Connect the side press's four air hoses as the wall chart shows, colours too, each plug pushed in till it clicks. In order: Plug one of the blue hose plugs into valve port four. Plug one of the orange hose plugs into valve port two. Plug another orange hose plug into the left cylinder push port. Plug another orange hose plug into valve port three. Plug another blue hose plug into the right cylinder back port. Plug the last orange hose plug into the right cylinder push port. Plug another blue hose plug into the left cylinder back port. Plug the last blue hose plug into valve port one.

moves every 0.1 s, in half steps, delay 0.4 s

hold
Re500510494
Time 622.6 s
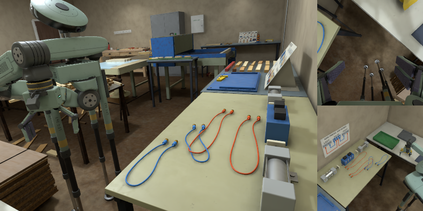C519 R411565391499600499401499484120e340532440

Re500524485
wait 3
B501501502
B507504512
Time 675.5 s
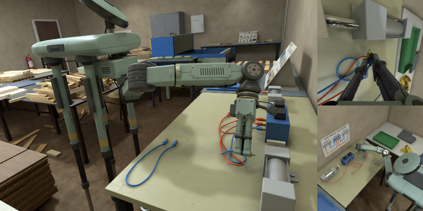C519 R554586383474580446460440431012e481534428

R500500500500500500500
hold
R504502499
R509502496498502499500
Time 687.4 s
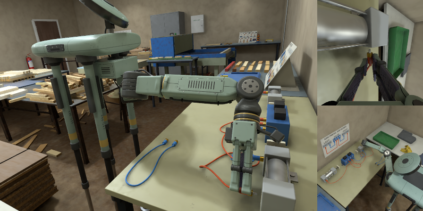C519 R539587349471574439462433436012e475539424

R514500495
R516500494499500498500
R517500492
R519500492
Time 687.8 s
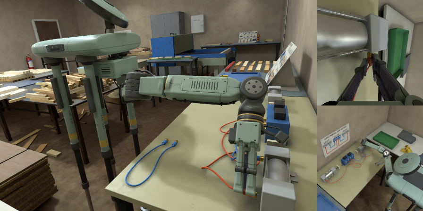C519 R541587348471574439462433436012e477540425

R521500489
R523500490
R516500494
R511500497
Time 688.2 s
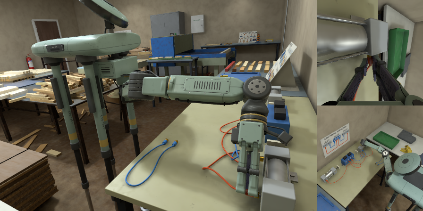C519 R542587347470574440461433436012e480541425

R506500500
R502500501
R499500502
hold
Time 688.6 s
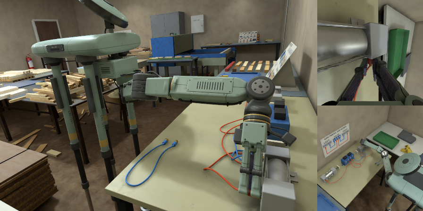C519 R543587346469574441461433437013e483542426

hold
R501500502502500501515
hold
hold
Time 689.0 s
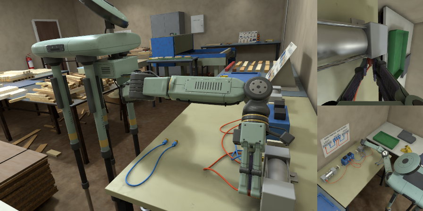C519 R543587346471574439461433437012e480541425

hold
hold
hold
R499498502
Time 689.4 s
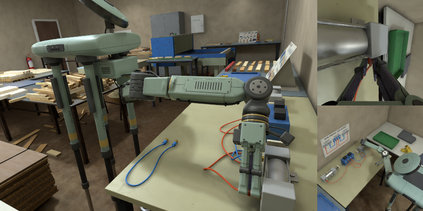C519 R543587347471574440461433436017e481541425

R497482518500498500500
R494464540503494503500
R481454565514484508500
R468458583526474513500e434462501
R453472587531466516500
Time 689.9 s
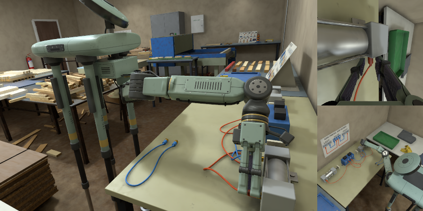C519 R543587347471574440461433436028e480541425

R445488585535460517500
R444498581537456516500
R442500580538454514500
R444500579538452512500
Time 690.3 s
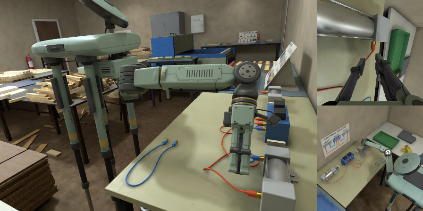C519 R540579360474578443472438427028e470533425

R447502575536450511500
R445502575535448509500
R445502577535448507500
R444500579534446503500
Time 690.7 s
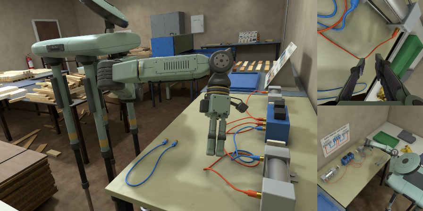C519 R528577377481588456505456410028e452529426

R444502579533446500500
R443504578529446499500
R442510580528446497500
R442526582526448494500e427544520
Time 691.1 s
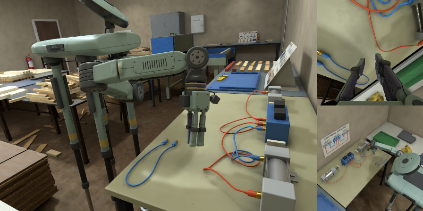C519 R516577393488596473541480411028e436530428

R445540577524454494500e428532529
R458542559517466496500e444528525
R471536542511480497500
R486522521507490498500
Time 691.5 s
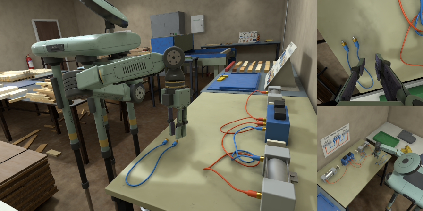C519 R505578410497599490573495432028e419537431

hold
R499502502
hold
R500502500
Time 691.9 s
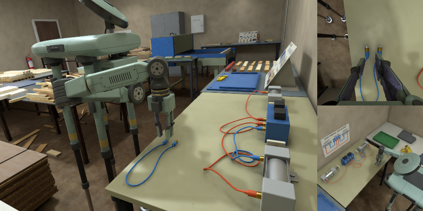C519 R495586423502600501588499452028e407544436

R500516500
R499534502
R498538501
R499530502
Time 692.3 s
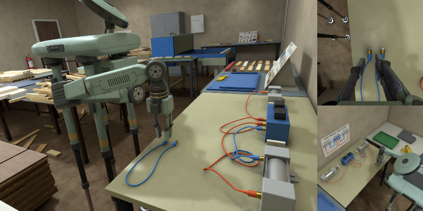C519 R495588424502600503589500454028e406545436

R500514500
hold
hold
R500500500
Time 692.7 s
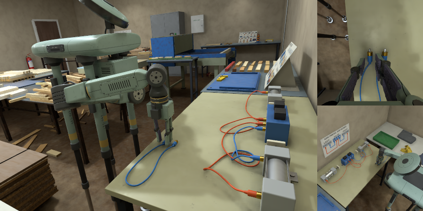C519 R495593424502600503589500454028e406548436

hold
hold
R498500499
hold
hold
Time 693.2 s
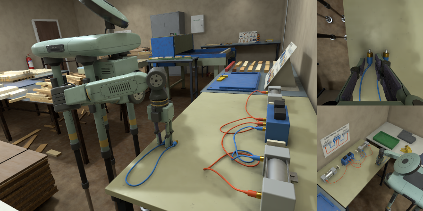C519 R495595424502600503589500454028e405549436

hold
R500500500500500500473
hold
hold
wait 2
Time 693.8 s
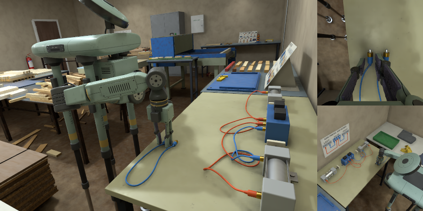C519 R494595424502600503589500454028e405549436

hold
hold
hold
hold
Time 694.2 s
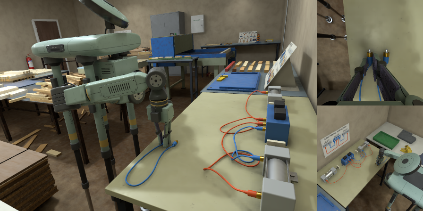C519 R494595424502600503589500454013e405549436

hold
R516476510502504501500
R535450524506512500500
R556436539511526497500
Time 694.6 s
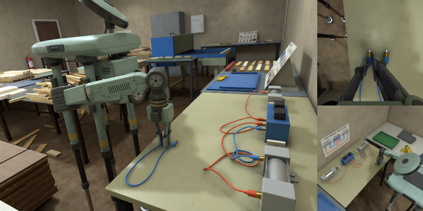C519 R494595424502600503589500454012e405549436

R572434550514540495500
R582448557517548496500
R589466562522552495500
R591484563524554496500
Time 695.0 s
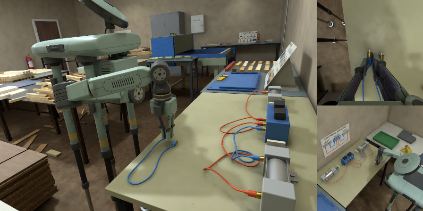C519 R499588427502600506585501448012e408545435

R591494563525556498500e564498475
R591498563527556501500e567504474
R589502562528556503500e567514474
R591500563530556506500e569518474
